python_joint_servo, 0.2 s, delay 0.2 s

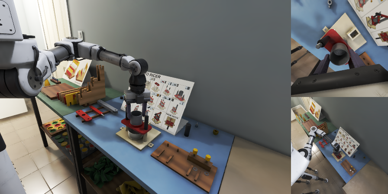R joints -32 100 93 127 -96 -82 -141, 567 -200 129, 0 0 -100, 73 -69 0, 62. Torso joints 644. Base. Camera 66 -458 456, 85 37 -38, 42 -91 6
arm.servo_j([-0.558, 1.737, 1.630, 2.219, -1.671, -1.424, -2.462])
arm.gripper.move(0.062)
torso.move(0.644)
base.move(0.000, 0.000, 0.000)

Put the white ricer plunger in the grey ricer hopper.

arm.servo_j([-0.560, 1.743, 1.615, 2.219, -1.685, -1.432, -2.459])
arm.gripper.move(0.066)
